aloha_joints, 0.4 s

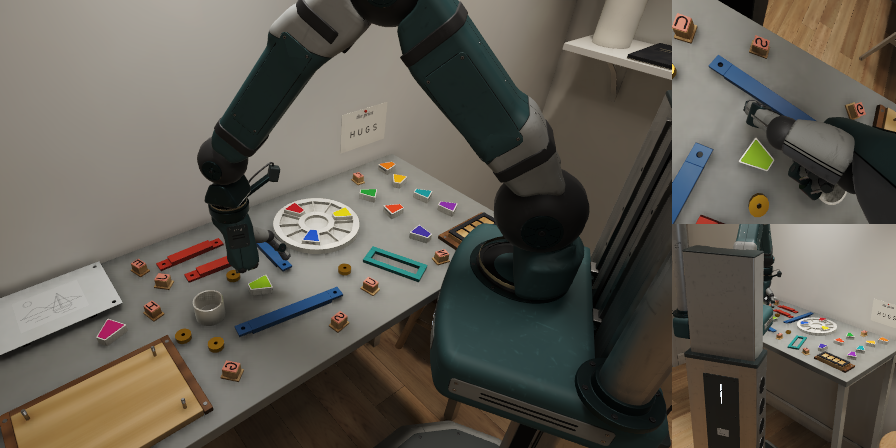R joints -6 35 110 35 -125, 530 11 79, 39 -45 -80, -53 60 -60, 0, tips 89 66 81, 20 42 64, 5 40 64. Torso joints 642. Base. Camera 127 579 672, 29 -75 -60, -93 -38 3
[-0.101, 0.608, 1.917, 0.617, -2.190, 0.00, 0.089, 0.066, 0.081, 0.020, 0.042, 0.064, 0.005, 0.040, 0.064, 0.642, 0.000, 0.000, 0.000]

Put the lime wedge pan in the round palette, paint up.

[-0.101, 0.611, 1.913, 0.619, -2.190, 0.00, 0.089, 0.066, 0.081, 0.020, 0.042, 0.064, 0.005, 0.040, 0.064, 0.642, 0.018, 0.000, -0.007]
